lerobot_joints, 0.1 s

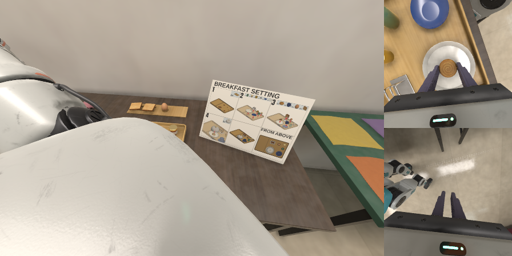R joints 79 96 -70 132 -83 97 10, 289 -391 1009, 0 0 -100, 44 -90 0, 18. L joints 26 134 -113 122 -17 20 -145, 13 501 857, 11 -18 -98, -83 -55 0, 56. Torso joints 397. Base. Head 54 46. Camera 117 66 1368, 41 57 -72, 81 -58 0
{"right_j1.pos": 79.4, "right_j2.pos": 95.8, "right_j3.pos": -69.7, "right_j4.pos": 131.7, "right_j5.pos": -82.7, "right_j6.pos": 96.8, "right_j7.pos": 10.1, "right_grip.pos": 14, "left_j1.pos": 26.4, "left_j2.pos": 134.3, "left_j3.pos": -112.6, "left_j4.pos": 121.7, "left_j5.pos": -16.7, "left_j6.pos": 19.9, "left_j7.pos": -144.8, "left_grip.pos": 44, "t1.pos": 397.5, "forward.pos": 0.0, "left.pos": 0.0, "turn_left.pos": 0.0, "pan.pos": 54.4, "tilt.pos": 45.9}

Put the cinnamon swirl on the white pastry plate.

{"right_j1.pos": 79.4, "right_j2.pos": 95.8, "right_j3.pos": -69.7, "right_j4.pos": 131.7, "right_j5.pos": -82.7, "right_j6.pos": 96.8, "right_j7.pos": 10.1, "right_grip.pos": 14, "left_j1.pos": 26.6, "left_j2.pos": 133.9, "left_j3.pos": -112.8, "left_j4.pos": 121.6, "left_j5.pos": -16.8, "left_j6.pos": 19.7, "left_j7.pos": -144.8, "left_grip.pos": 43, "t1.pos": 397.5, "forward.pos": 0.0, "left.pos": 0.0, "turn_left.pos": 0.0, "pan.pos": 54.4, "tilt.pos": 45.9}
